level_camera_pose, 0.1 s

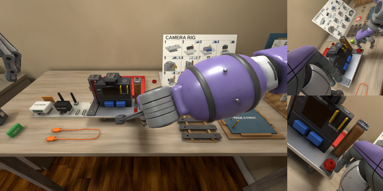R -2 354 297, -2 99 12, -13 -13 98, 28, tips 15 20 125, 15 80 126, 7 44 74, -10 40 66. L -276 120 199, 0 100 0, -64 0 -77, 14, tips 15 -32 124, 23 -61 126, 7 -62 125, -10 -40 66. Base. Head 0 40. Camera 439, 0 64 77, 100 0 0
R500588324498599512487487598028t500500500i500500500m500500500r500500500 L431530300500600500436500423014t500500500i500500500m500500500r500500500 B500500500 E500500

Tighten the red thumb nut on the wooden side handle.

R499589331498599512487487598030i500503500 Li499500500
